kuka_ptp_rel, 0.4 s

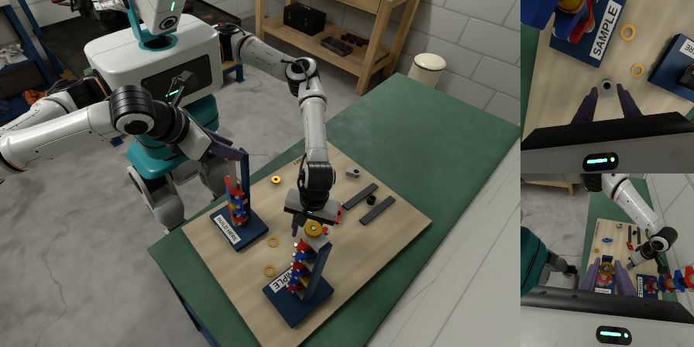R joints 113 47 -87 106 -52 66 -26, 419 -35 340, 4 67 -75, 100 -5 0, 33. L joints 94 6 -111 51 -73 77 -19, 592 72 58, 0 0 -100, -87 -49 0, 46. Torso joints 380. Base. Camera 832 -311 835, -49 43 -76, 66 76 1

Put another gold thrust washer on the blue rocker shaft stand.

R: PTP_REL {A1 -2.76, A2 1.26, A3 -1.13, A4 2.63, A5 -2.44, A6 -2.76, A7 -0.53}
R: GRIP(0.0)
